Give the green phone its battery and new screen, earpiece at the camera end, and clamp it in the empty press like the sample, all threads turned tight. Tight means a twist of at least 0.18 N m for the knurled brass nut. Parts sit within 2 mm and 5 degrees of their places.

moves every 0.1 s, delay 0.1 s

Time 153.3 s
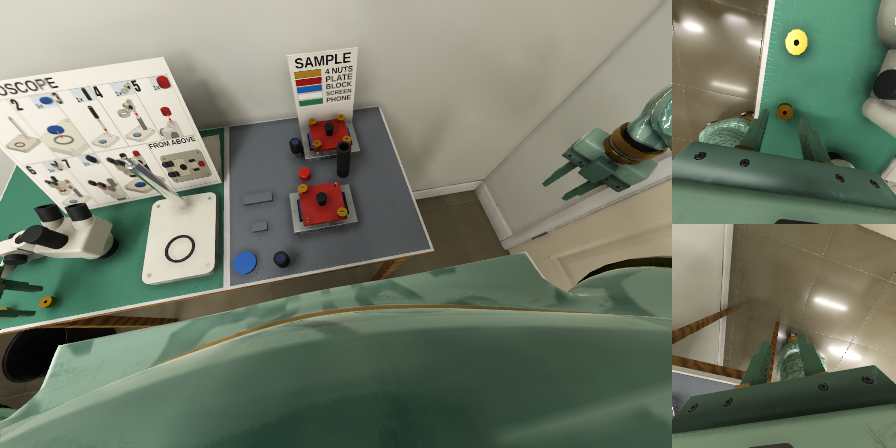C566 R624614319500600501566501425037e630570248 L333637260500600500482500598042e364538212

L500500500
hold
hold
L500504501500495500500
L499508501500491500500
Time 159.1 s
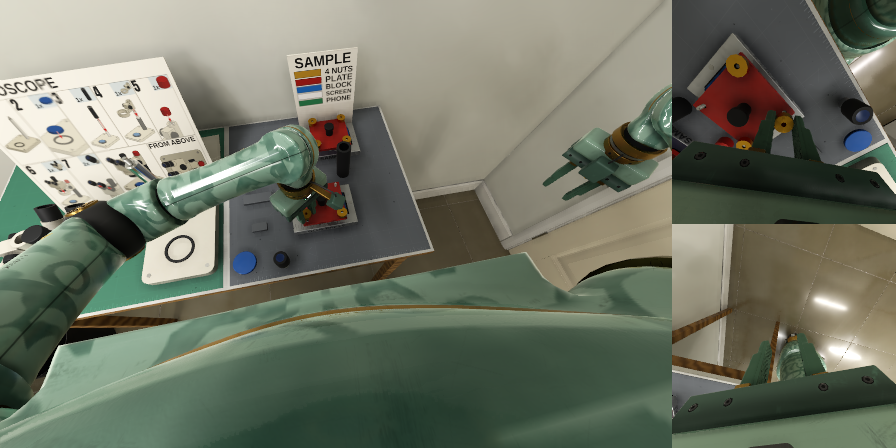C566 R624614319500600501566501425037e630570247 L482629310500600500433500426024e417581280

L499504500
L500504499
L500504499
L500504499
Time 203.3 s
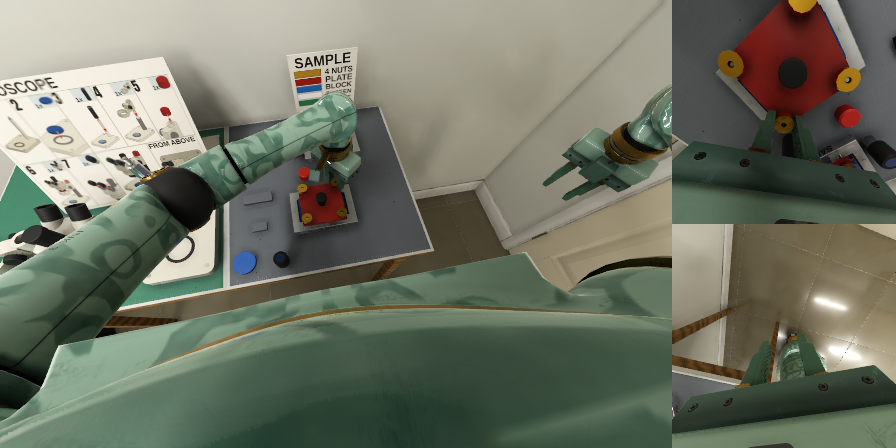C566 R624614319500600501566501425037e630570247 L499633336499600499430500571024e444574290

L499501499500553499500
L499501499500552499500
L499501500500552499500
L499501500500553500500
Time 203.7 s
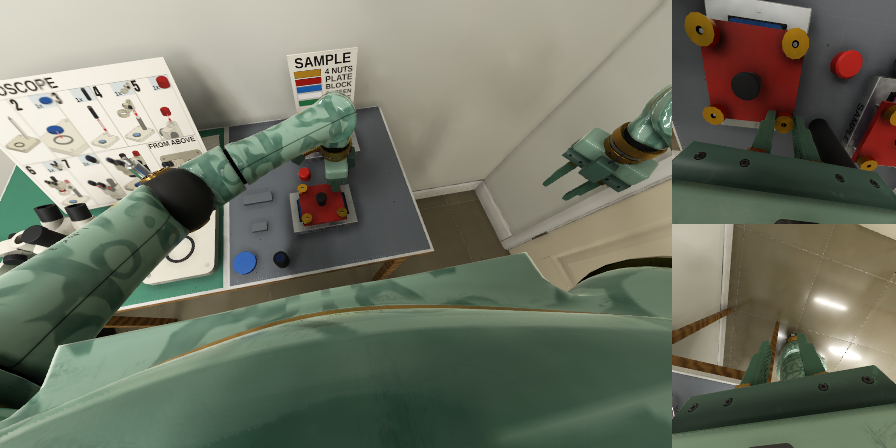C566 R624614319500600501566501425037e630570247 L499633336500600500501500600024e444574290

L499501500500553500500
L499501500500553500500
L500501500500553500500
L500501500500553499500
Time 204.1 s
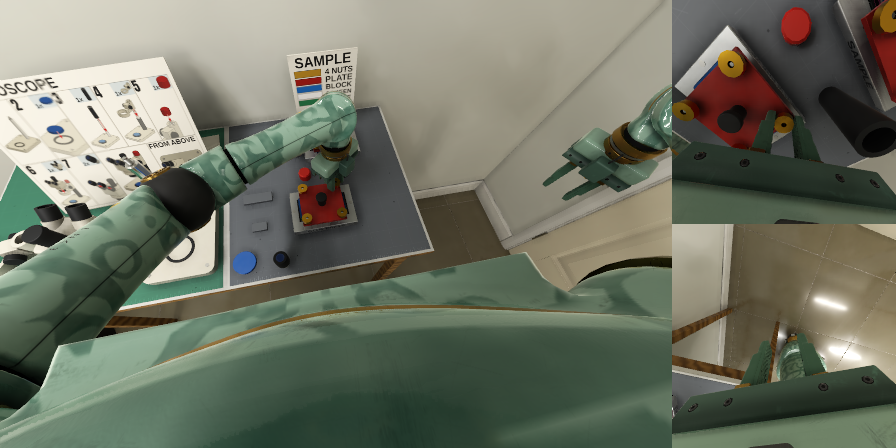C566 R624614319500600501566501425037e630570248 L499634336499600499571501570024e444574290

L500501500500554499500
L500501500500553499500
L500501500501553499500
L500501500501552499500
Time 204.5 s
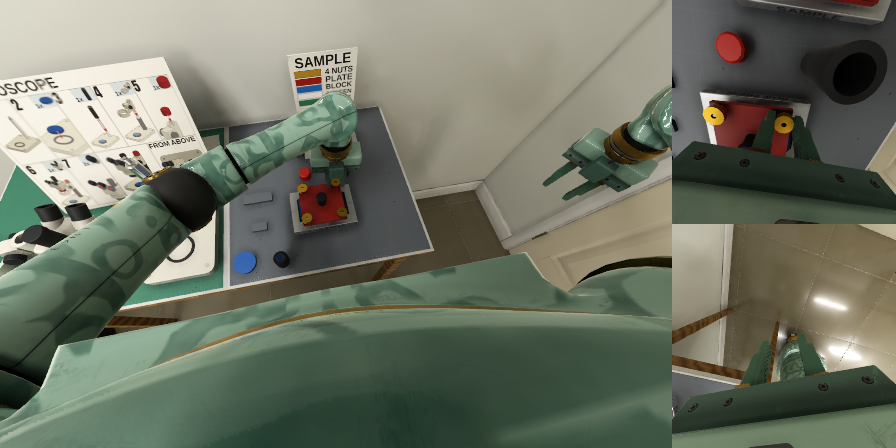C566 R624614319500600501566501425037e630570248 L499634336499600499600501499024e444574290

L500501499500553499500
L500501499500554499500
L500501499500553499500
L500501499500553499500
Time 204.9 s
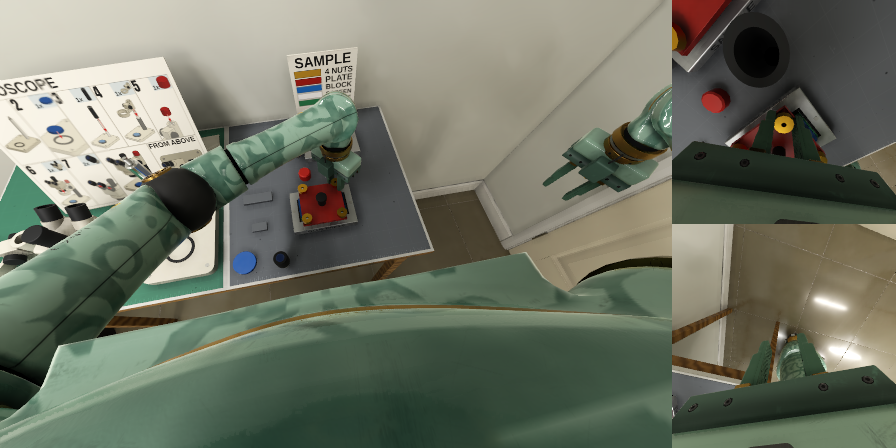C566 R624614319500600501566501425037e630570247 L499634336499600499569500428024e444574290

L500501499500545499510
L500501499500508499509
L500501499499467499500
L500499500499448500500
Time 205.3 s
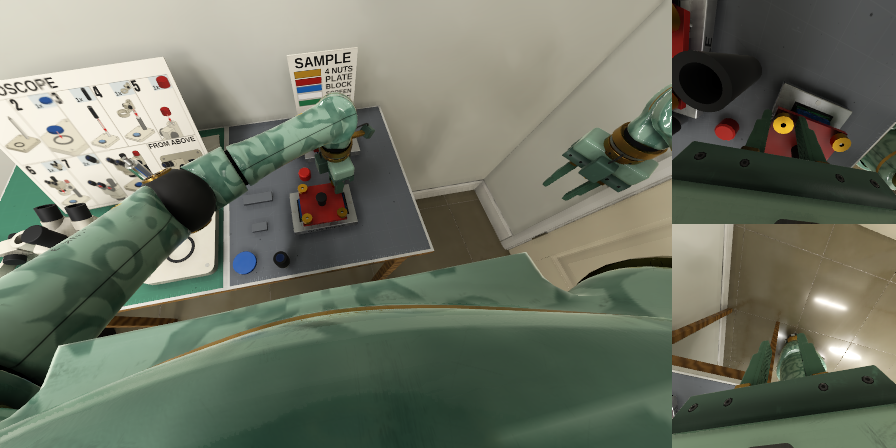C566 R624614319500600501566501425037e630570247 L500634335500600499542500409033e444574290

L500499500500444500500
L500499500500445501500
L500500499500445501500
L500500500500445500500
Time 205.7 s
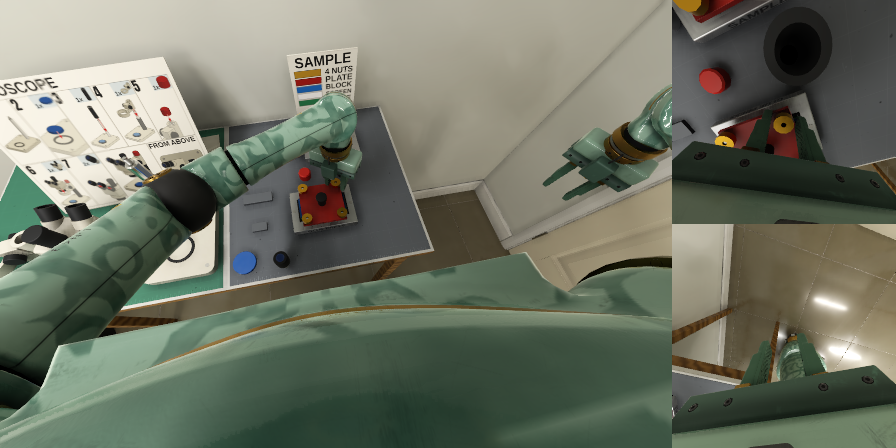C566 R624614319500600501566501425037e630570247 L500634336499600499596500471033e444575290

L499499500500445500500
L499499499500444500500
L500500499500444501500e499497502
L500500500499444501500
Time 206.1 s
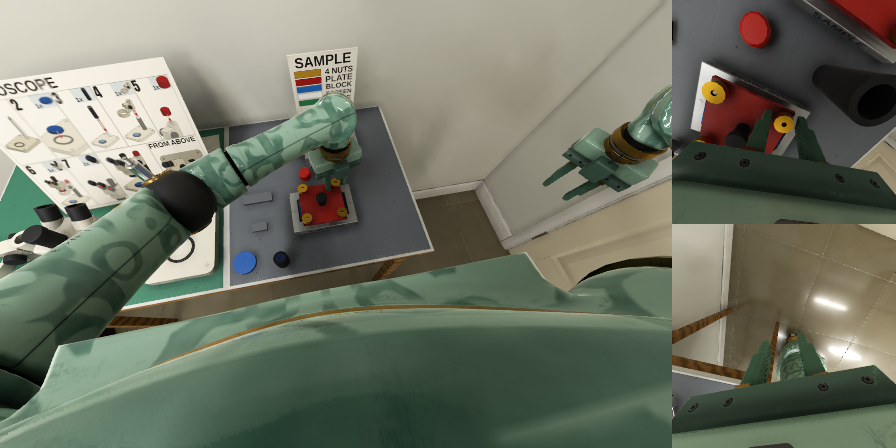C566 R624614319500600501566501425037e630570247 L500634335500600500580501560033e444574290

L500499500499444500500
L500499499500444500500
L500500499500445500500
L499500500500445500500
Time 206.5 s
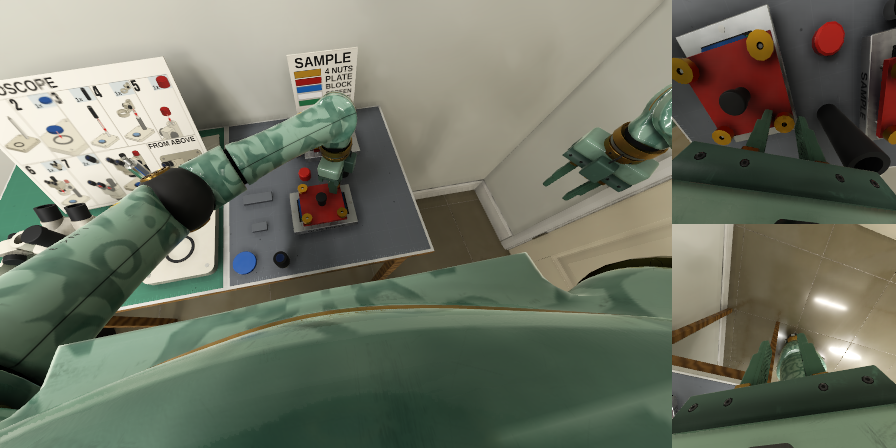C566 R624614319500600501566501425037e630570247 L500634335500600499520501598033e444574290

L499499500499444500500
L500499500499444501500
L500499500500444501500
L500499499500444500500
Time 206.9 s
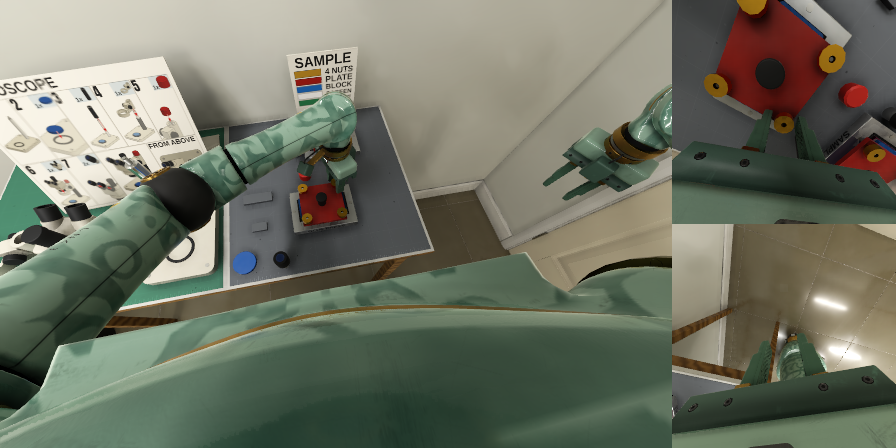C566 R624614319500600501566501425037e630570247 L500634336499600499440500580033e444574290

L500500499500444500500
L500500500499445500500
L500500500499445500500
L500499500500444500500
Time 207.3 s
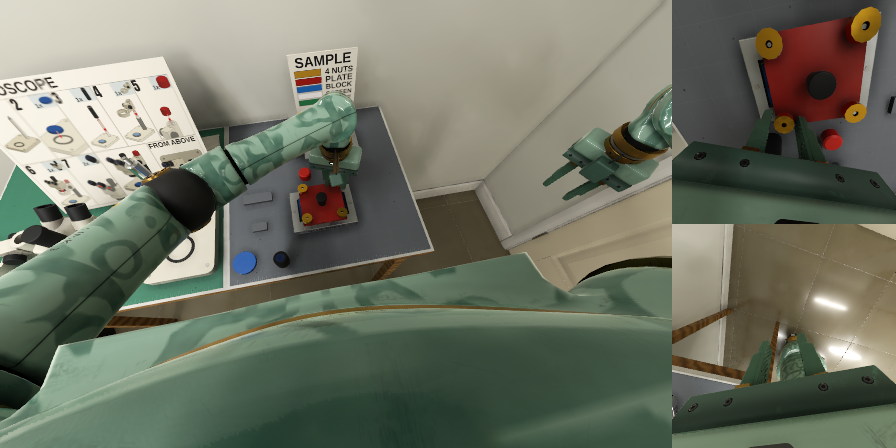C566 R624614319500600501566501425037e630570247 L500634336500600499400500509033e444574290

L500499499500445501500
L499499499500445501500
L499500500500445500500
L499500500500444500500
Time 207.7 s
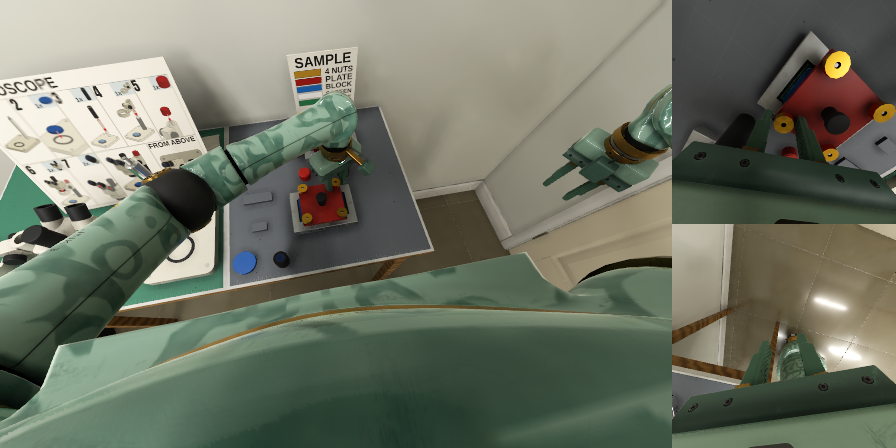C566 R624614319500600501566501425037e630570247 L499633335499600499426499432033e444574290

L500500500500448500500
L500499499500468500500
L500499499500489500500
hold
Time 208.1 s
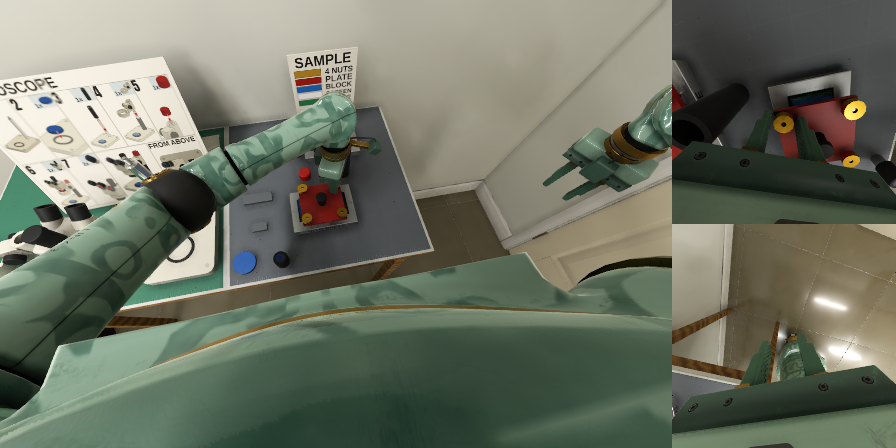C566 R624614319500600501566501425037e630570247 L499633335500600499478499402033e444575290

L500500500500500500500
hold
L500499500500504500467
L500499500500522500500
L500500500500541500500
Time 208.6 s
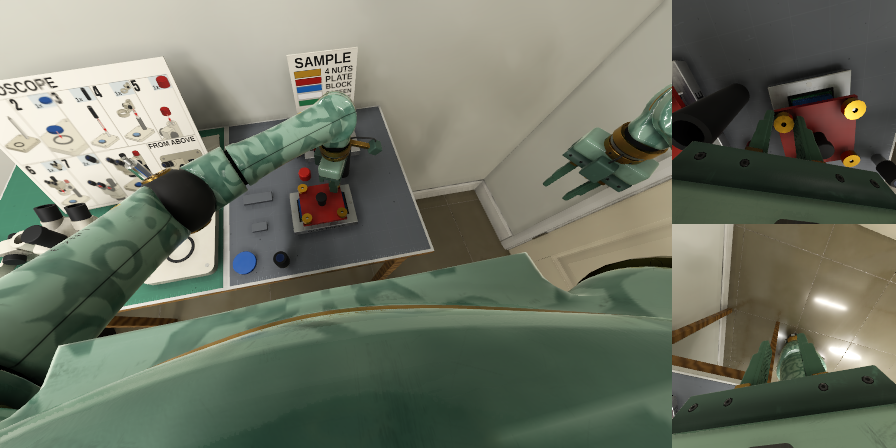C566 R624614319500600501566501425037e630570247 L499633336500600499471499404025e444575290

L500500499500550500500
L500500499500551499500
L500500499500552499500
L500500499501552499500
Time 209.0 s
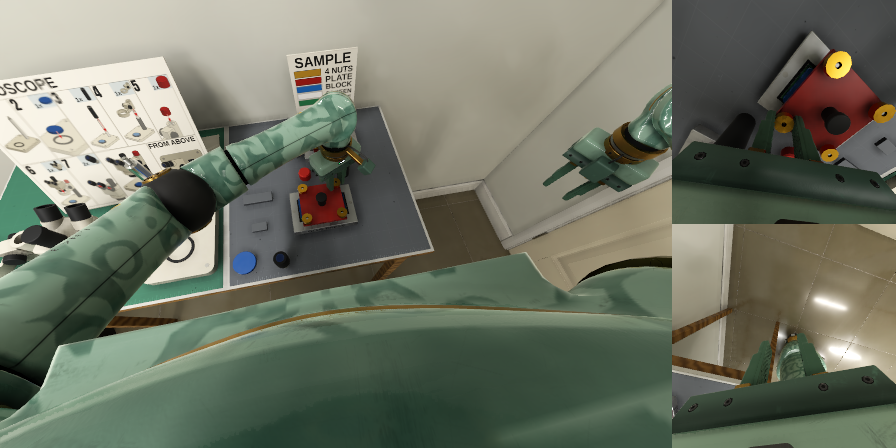C566 R624614319500600501566501425037e630570247 L499633335500600499415499448024e444575290

L500500499501553499500
L500500499500552499500
L500500499500552499500
L500500499500551499500
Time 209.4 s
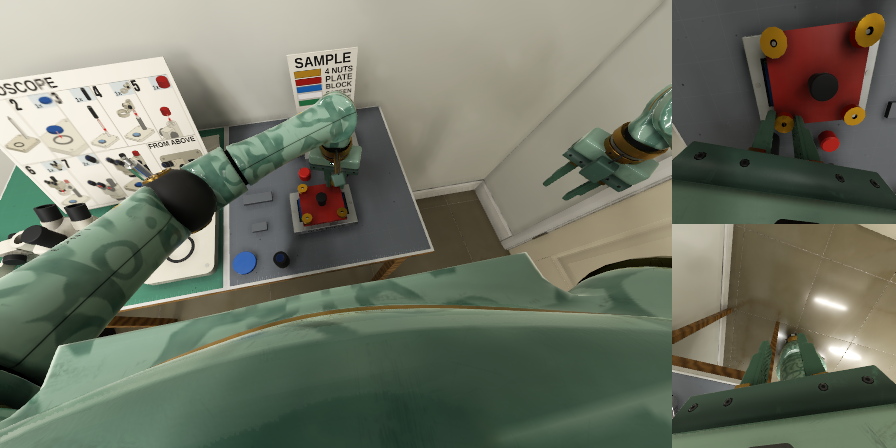C566 R624614319500600501566501425037e630570247 L499634336499600499403499524024e444575290

L500500499500551499500
L500500499500551499500
L500500499500553499500
L500500499500553499500
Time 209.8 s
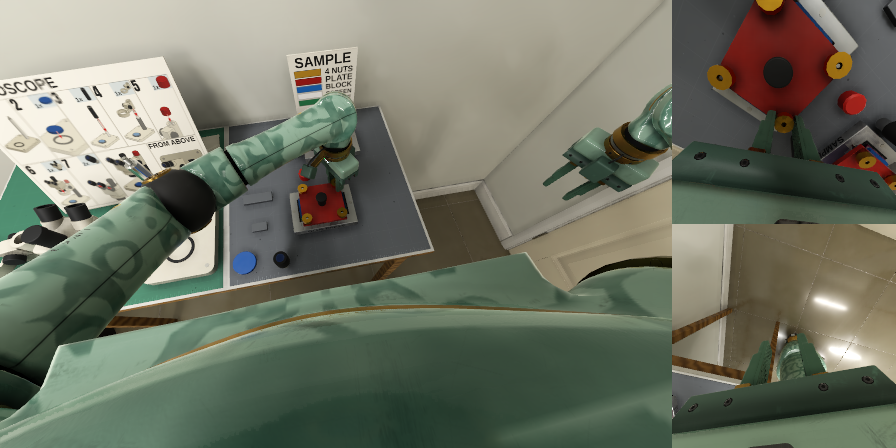C566 R624614319500600501566501425037e630570247 L499634336499600500448500585024e444575290

L500500499500551499500
L500500499500552500500
L500500499500551500500
L500500499500552499500
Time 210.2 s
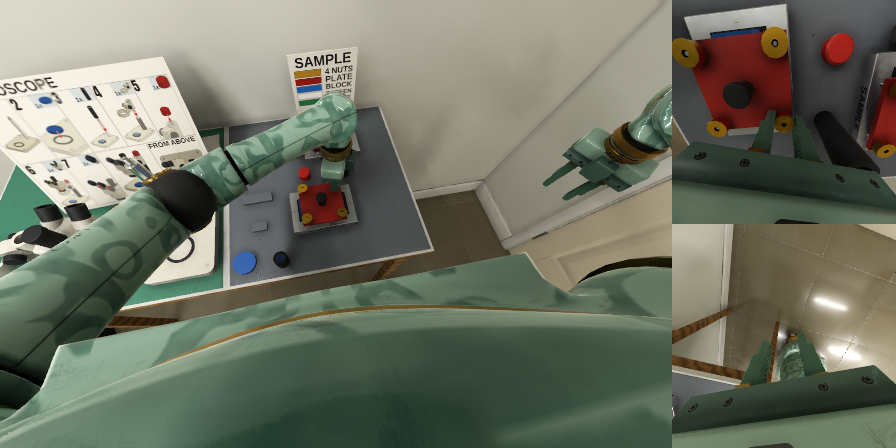C566 R624614319500600501566501425037e630570247 L499634335499600499523501597024e444575290

L500500499500552499500
L500500499500552499500
L500500499500552499500
L500500499500552499500
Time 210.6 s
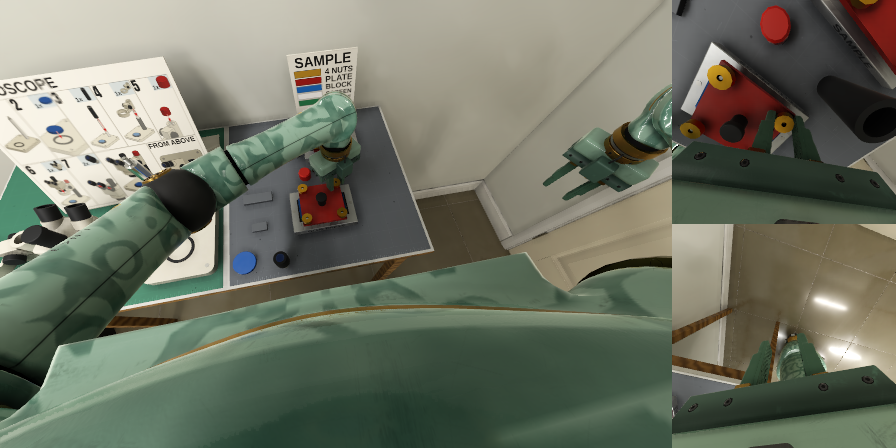C566 R624614319500600501566501425037e630570247 L499634335499600499585501553024e444575290

L500500499500552499500
L500500499500552499500
L500500499500552499500
L500500499500552499500
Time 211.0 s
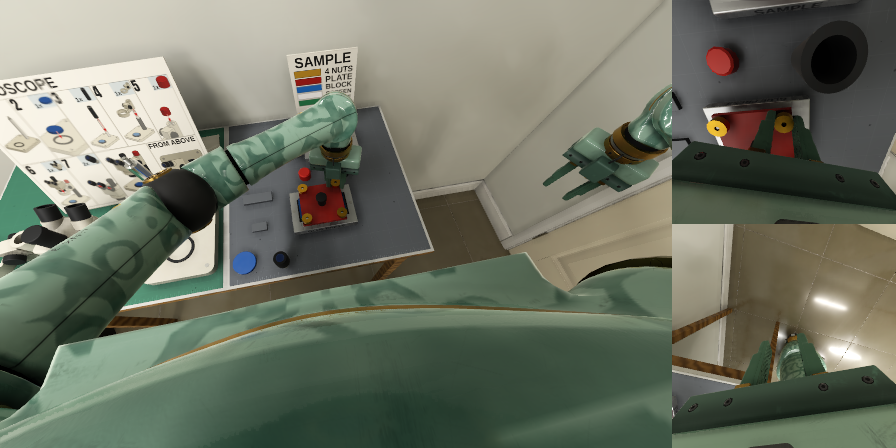C566 R624614319500600501566501425037e630570247 L499634335499600499598501478024e444574290

L500500499500552499500
L500500499500552499500
L500500499500552498500
L500500499500544499510
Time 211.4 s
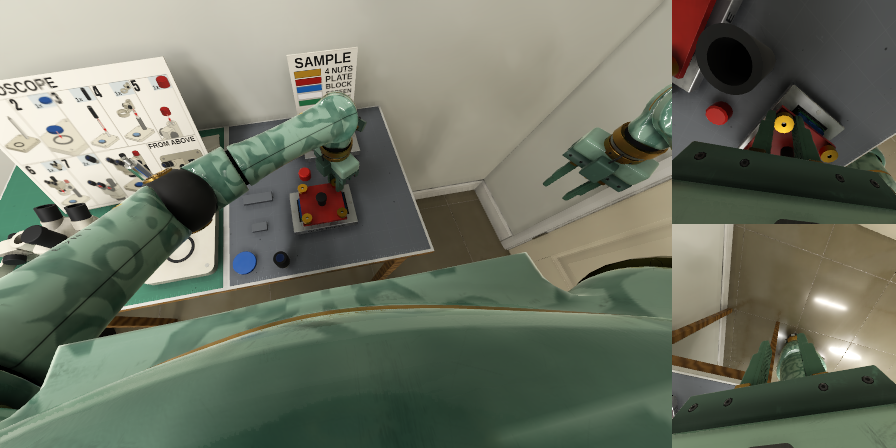C566 R624614319500600501566501425037e630570247 L499634336499600500554500416024e444575290

L500500499500507499509
L500499500499467500500
L499499500499448500500
L500499500500444500500
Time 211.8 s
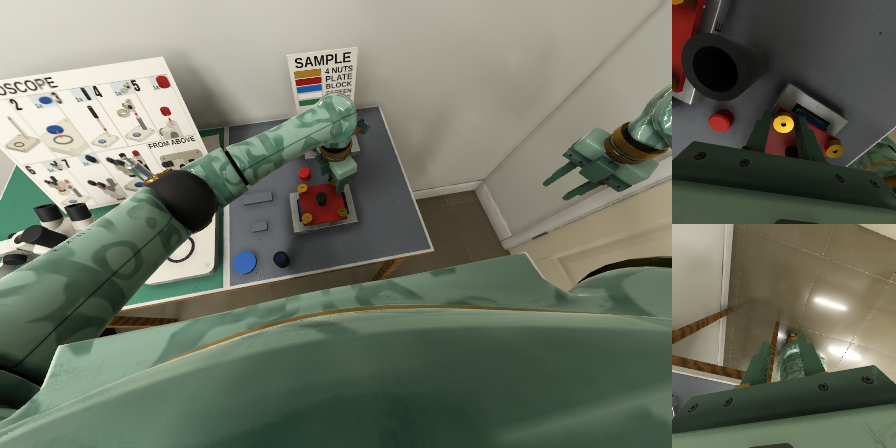C566 R624614319500600501566501425037e630570247 L500634335499600499559499419033e444575290

L500500500500444500500e498497501
L500500500500444500500
L499499500500444501500
L499499499499444501500
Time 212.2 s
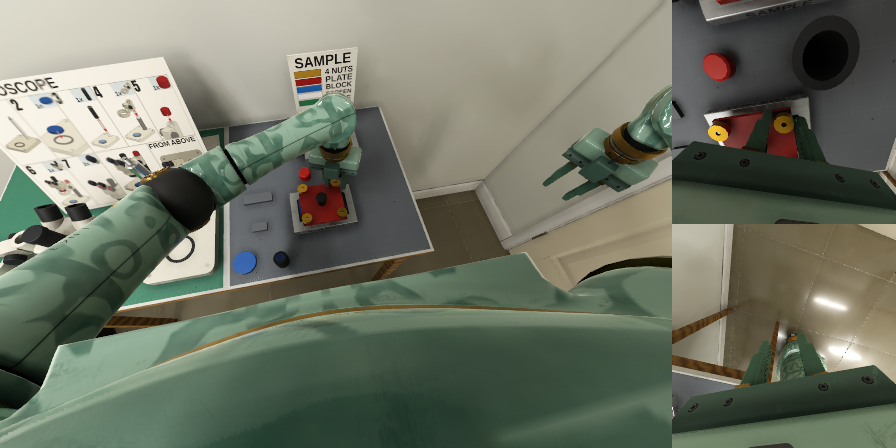C566 R624614319500600501566501425037e630570247 L499634336500600499600500490033e444574290

L500499499500445500500
L500500500500444500500
L500500500499445500500
L500500500499444501500
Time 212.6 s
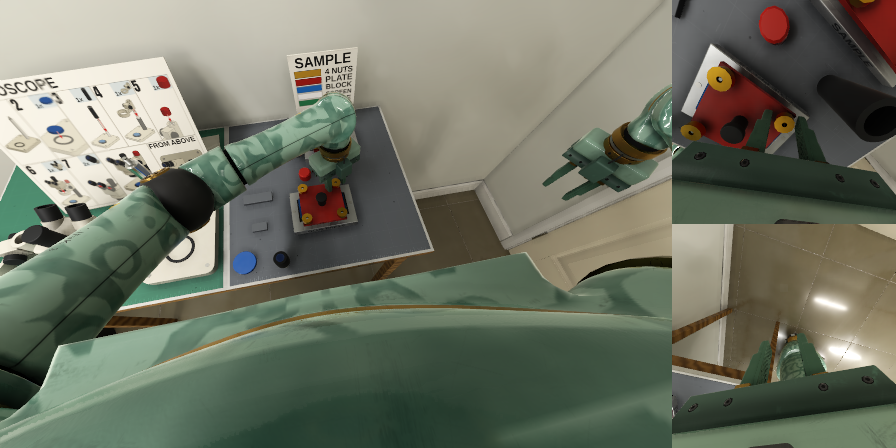C566 R624614319500600501566501425037e630570247 L499634336500600499566501575033e444574290

L500500499500444501500
L500499499500444501500
L500499500500445500500
L500499500500445500500
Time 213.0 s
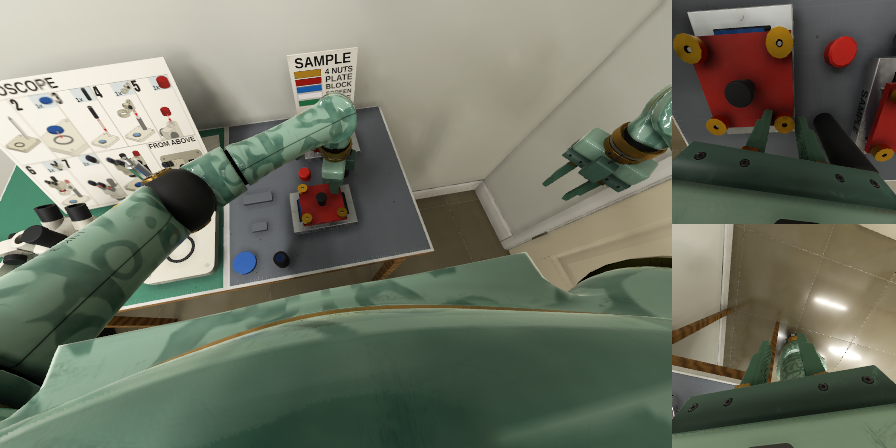C566 R624614319500600501566501425037e630570247 L499634335499600499499501600033e444574290

L500500499500444500500
L500500499499444500500
L499500500499444500500
L499500500500445501500
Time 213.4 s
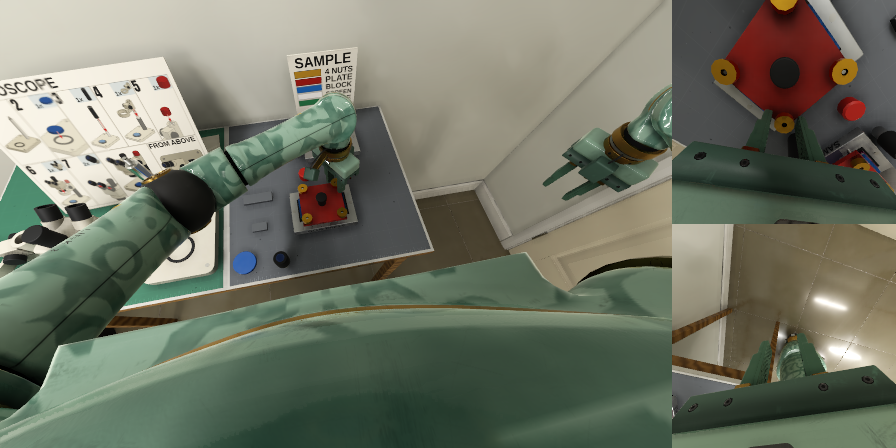C566 R624614319500600501566501425037e630570247 L499634335500600499425501566033e444575290

L500499500500445501500
L501499499500444500500
L500500499500445500500
L499500500499445500500
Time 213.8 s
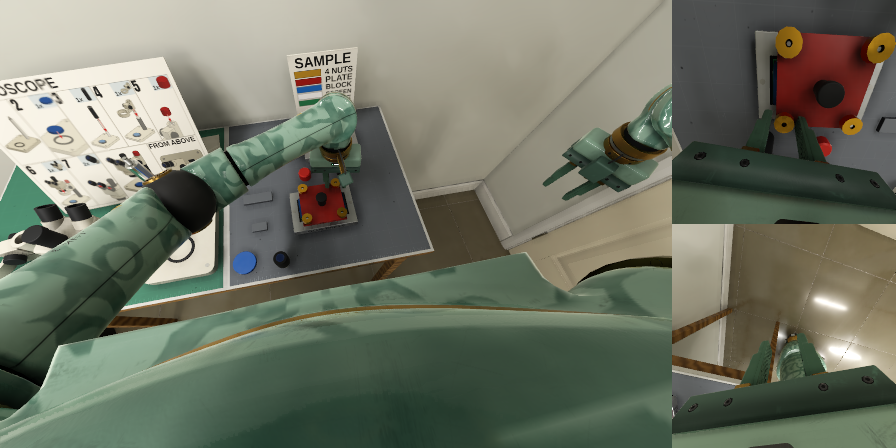C566 R624614319500600501566501425037e630570247 L499634335500600500401500489033e444575289

L500499500499444500500
L500499499500444500500
L500500499500445501500
L500500500500448501500e500498501
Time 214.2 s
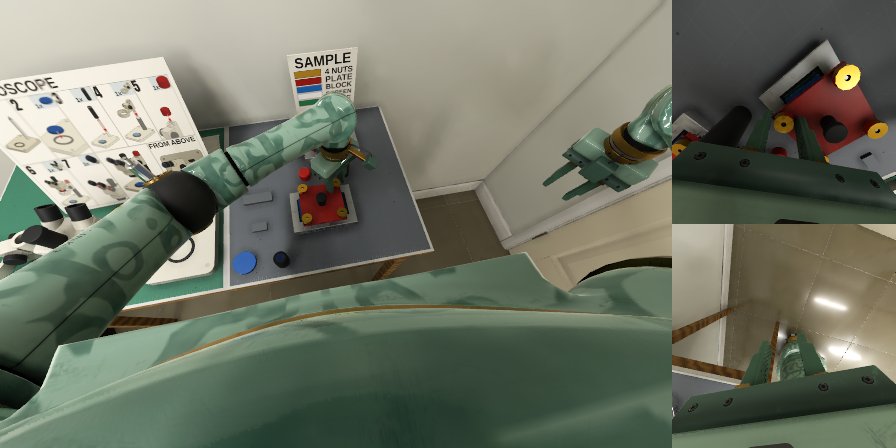C566 R624614319500600501566501425037e630570247 L499634335500600499442499419033e444575289

L500499500500467500500
hold
hold
hold
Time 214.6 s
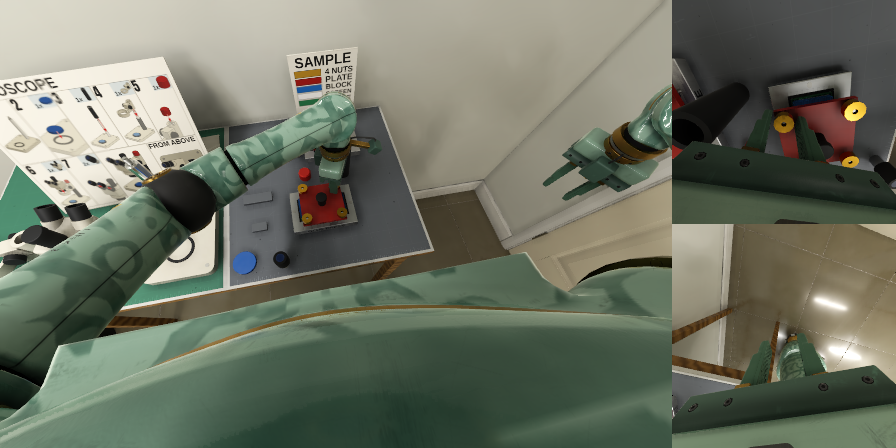C566 R624614319500600501566501425037e630570247 L499634336500600499478499403033e444575290

L500500500500523500467
L500500500500546500500
L500500499501555499500
L500500499501556499500
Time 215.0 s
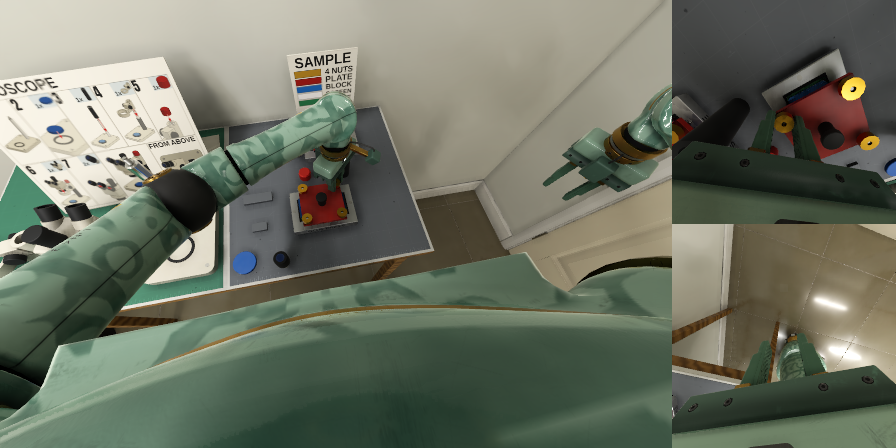C566 R624614319500600501566501425037e630570247 L499634336500600499430499428025e444575289

L500500499500556500500
L500500499500556500500
L500500499500556500500
L500500499500555499500
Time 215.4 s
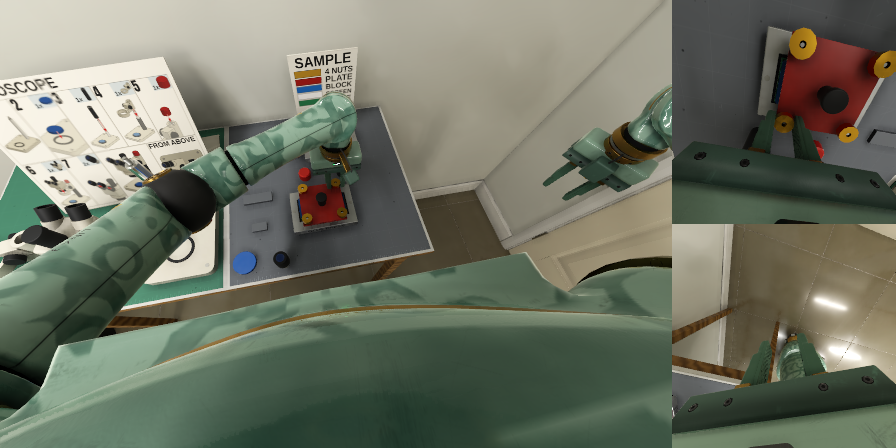C566 R624614319500600501566501425037e630570247 L499634336499600499400499494025e444575290

L500500499500555499500
L500500499500556499500
L500500499500556499500
L500500499500556499500
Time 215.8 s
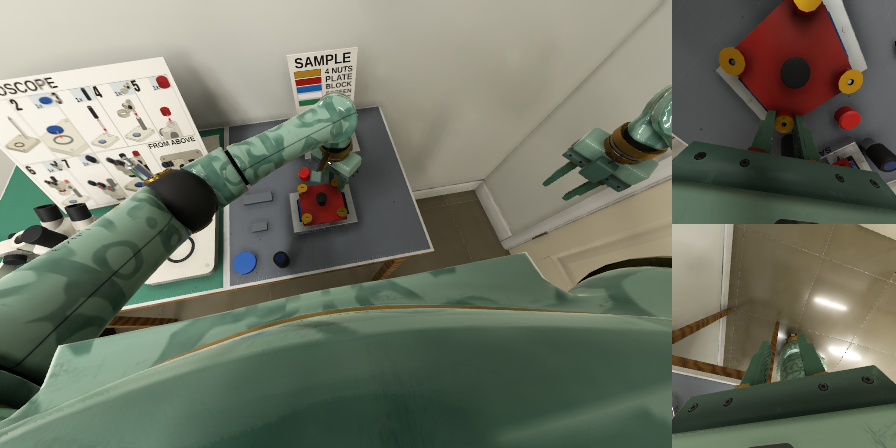C566 R624614319500600501566501425037e630570247 L499634336499600499428500570025e444575290

L499500499500556499500
L499500499500556499500
L499500499500556499500
L499500499500556500500
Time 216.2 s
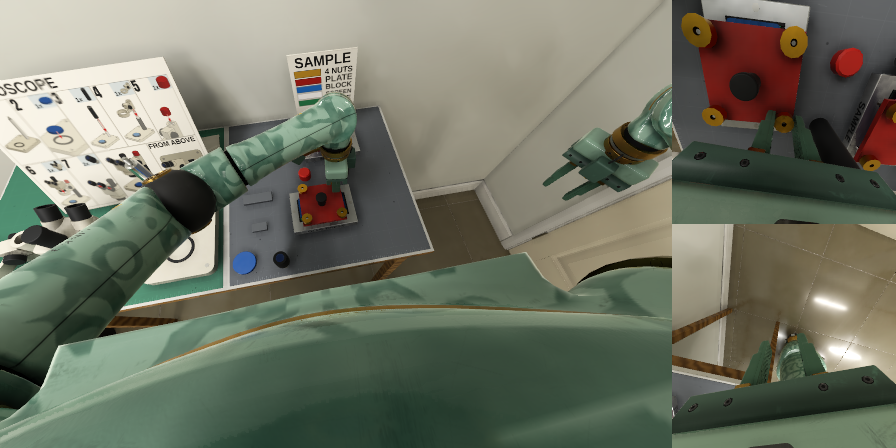C566 R624614319500600501566501425037e630570247 L499634335500600499504501600025e444575289

L499500499500556500500
L499500499500555500500
L499500499500555499500
L500500500500556499500
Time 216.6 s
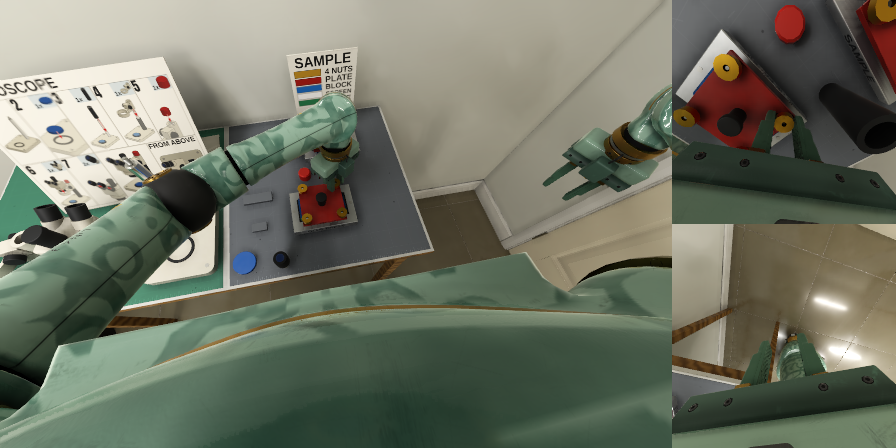C566 R624614319500600501566501425037e630570247 L499634335499600499583501556025e444575290

L500500500501556499500
L500500500501555499500
L500500500500555499500
L500500500500556499500
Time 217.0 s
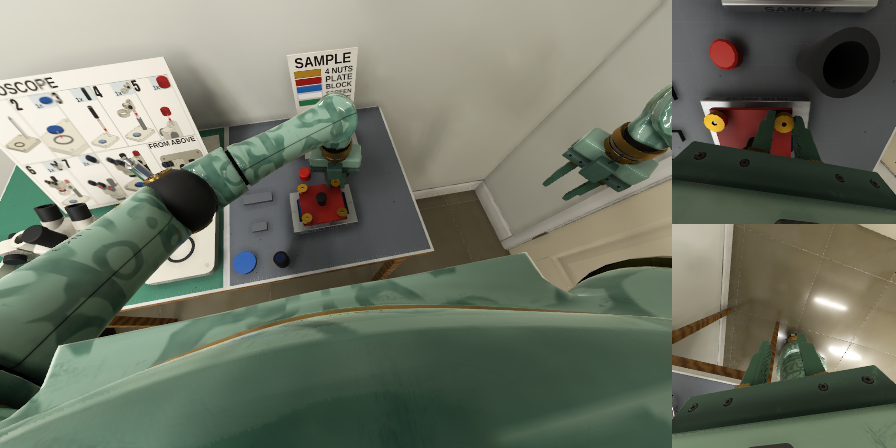C566 R624614319500600501566501425037e630570247 L499634336499600499599501486025e444575290

L500500500500556499500
L500500499500555499500
L500500499500556499500
L500500499500548499510
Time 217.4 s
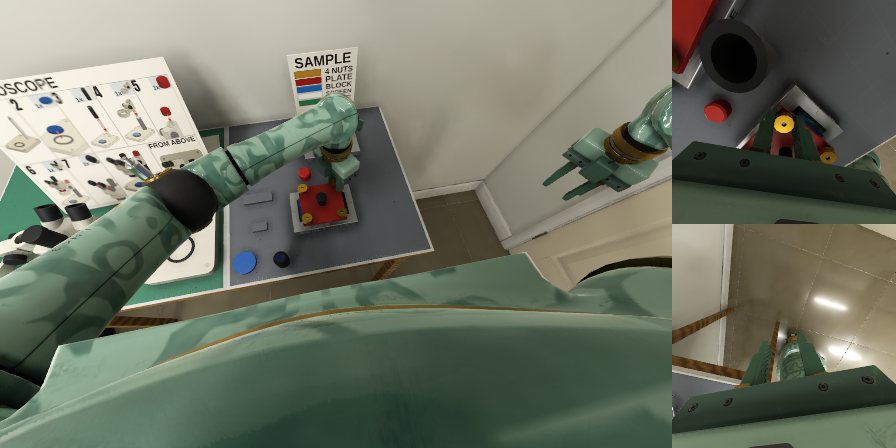C566 R624614319500600501566501425037e630570247 L499634335499600500556500417025e444575290

L500500499500509499508
L500500500499467499500
L500499500499448500500
L500499500500445500500
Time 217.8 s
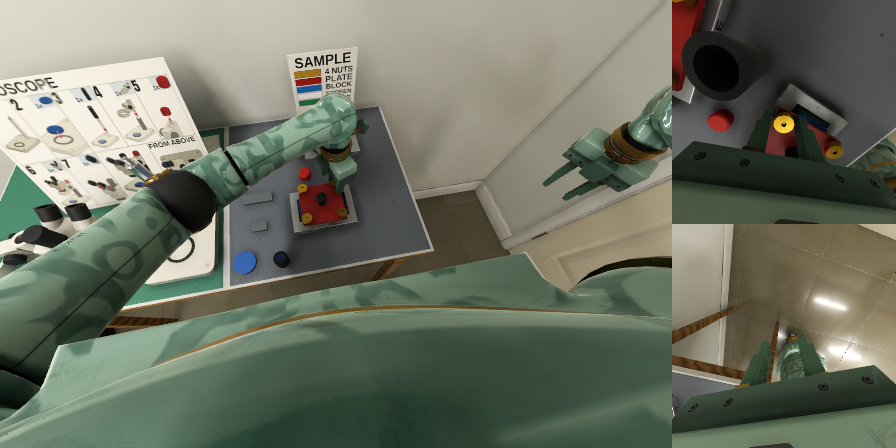C566 R624614319500600501566501425037e630570247 L499634335500600499568499427033e444575289

L500499500500445500500
L499500499500444500500e499498502
L500500499500445501500
L500500500500444501500
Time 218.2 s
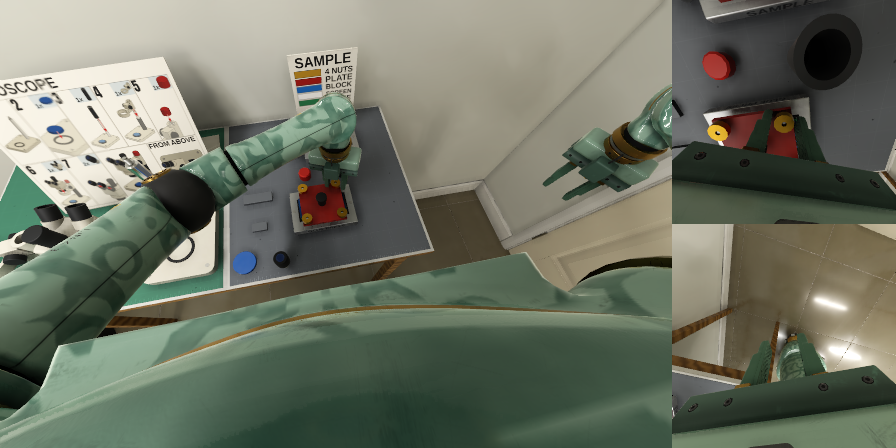C566 R624614319500600501566501425037e630570247 L499634335500600499600500501033e444574290

L500499500500444500500
L500499500500444500500
L499500500499444500500
L499500499499445500500
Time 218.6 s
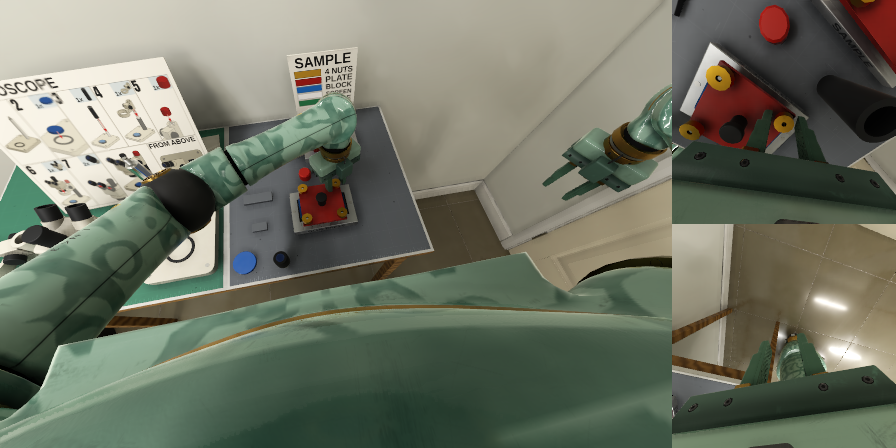C566 R624614319500600501566501425037e630570247 L500634336500600500574500568033e444575290

L500500499500444501500
L500499500500444501500
L500499500499445500500
L500500499499445500500
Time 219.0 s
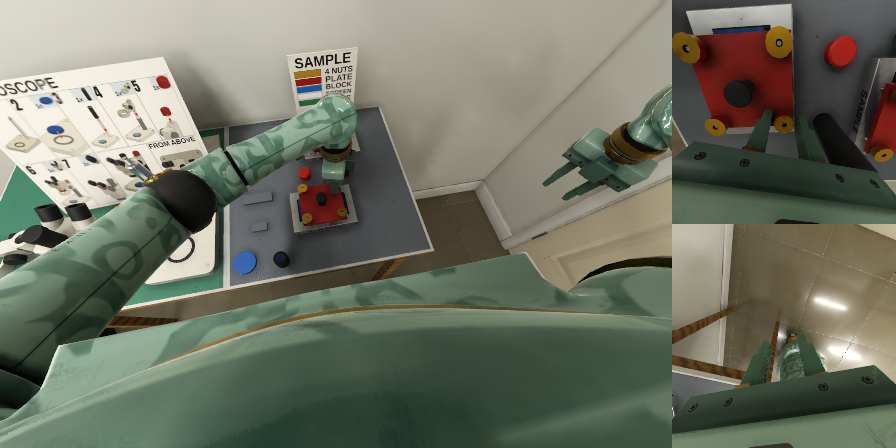C566 R624614319500600501566501425037e630570247 L499634336500600499498501600033e444575290

L500500499500445501500
L500499500500444501500
L500499500500444500500
L500500499500445500500
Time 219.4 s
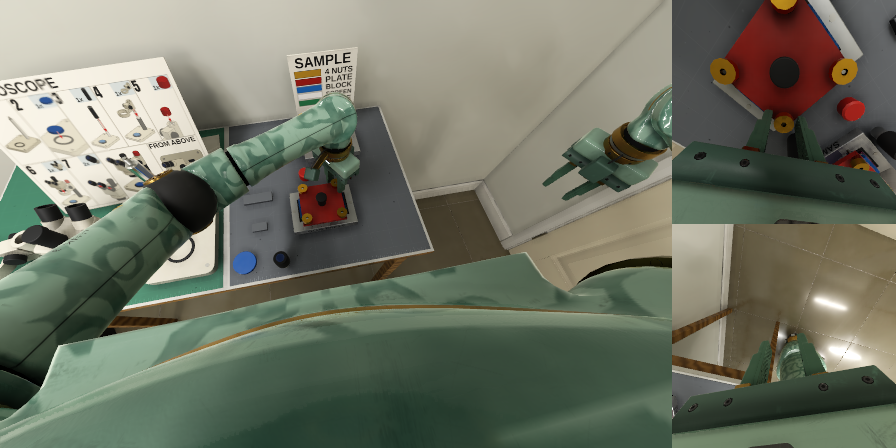C566 R624614319500600501566501425037e630570247 L499634336499600499425500566033e444575289

L500500499500445500500
L500500500500444500500e499498502
L500500500499445500500
L499499500499445500500
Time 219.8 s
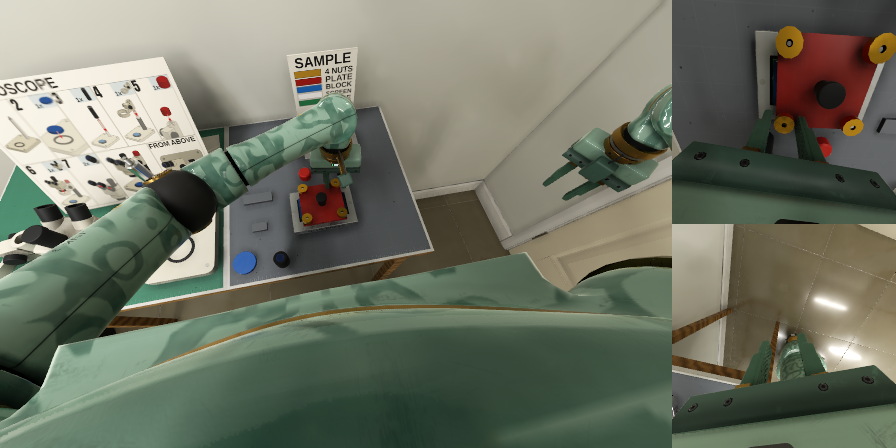C566 R624614319500600501566501425037e630570247 L499634336500600499401500488033e444575289

L500499499500445500500
L500500499500444501500
L500500500500444501500
L500499500500448500500
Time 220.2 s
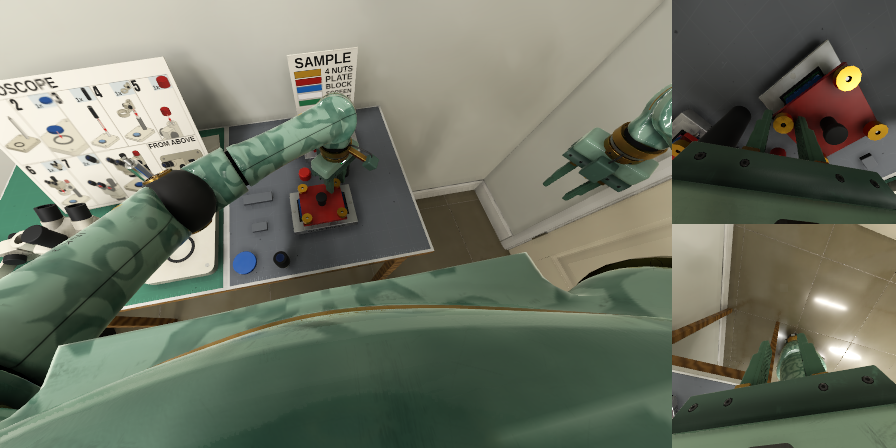C566 R624614319500600501566501425037e630570247 L499634336499600499452499413033e444575290

L500499500500468500500
hold
hold
L500500499
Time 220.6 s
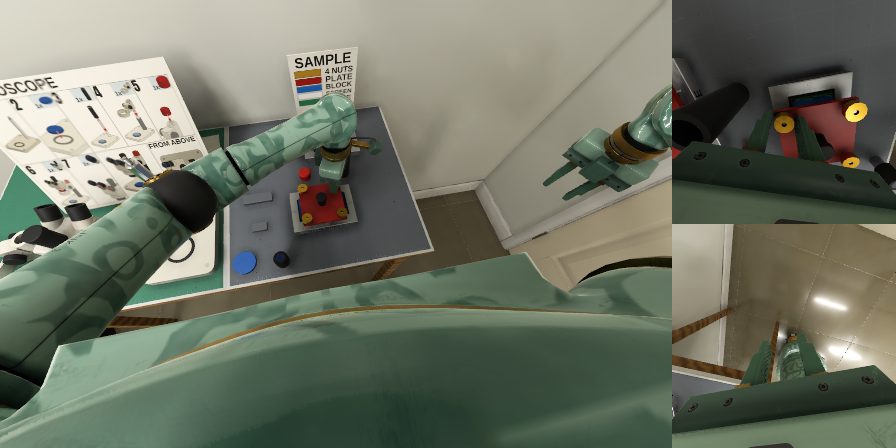C566 R624614319500600501566501425037e630570247 L499634336499600499478499402033e445575289

L500500499500504500467
L499500499500523500500
L500499499500544499500
L500499499500554499500
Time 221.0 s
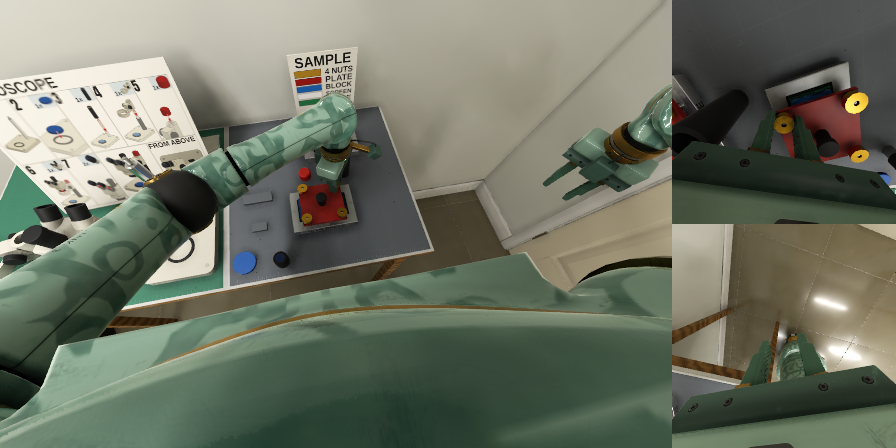C566 R624614319500600501566501425037e630570247 L499634335499600499456499410025e444575289

L500499499500556499500
L500499499501556499500
L500499499501555499500
L500499499500556499500
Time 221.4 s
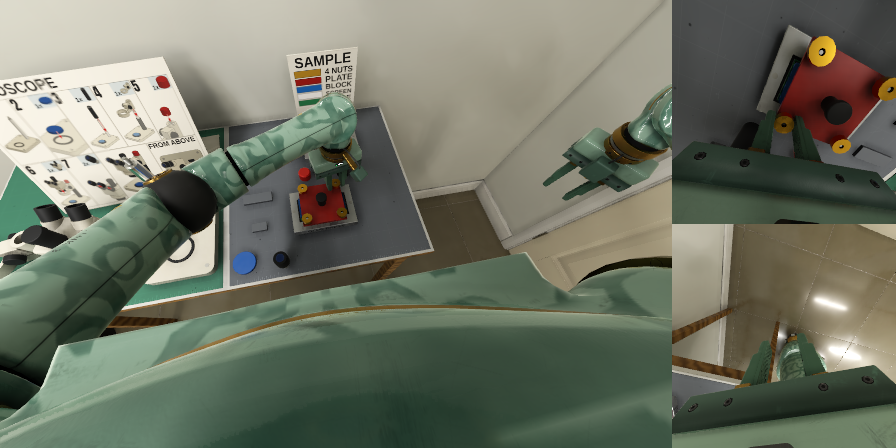C566 R624614319500600501566501425037e630570247 L499634335499600499402499482025e444575289

L500499499500556499500
L500499499500556499500
L500499499500556499500
L500499499500556499500
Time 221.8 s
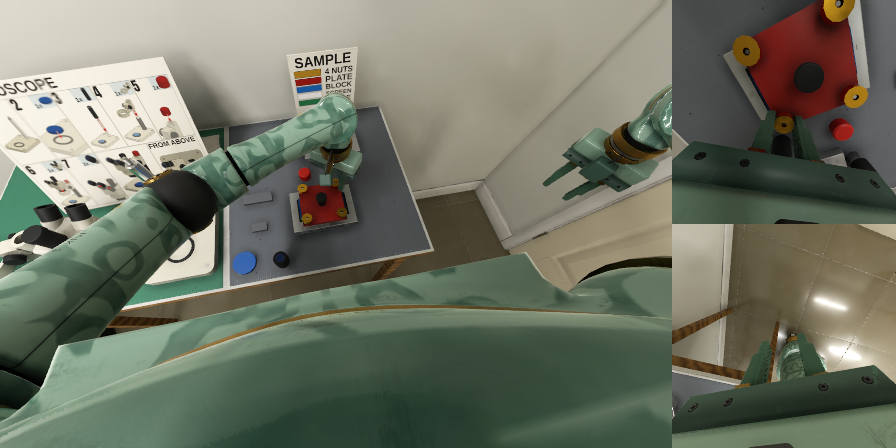C566 R624614319500600501566501425037e630570247 L499634335499600499422500562025e444575289

L500499499500555499500
L500499499500556499500
L500499499500556499500
L500499499500555499500
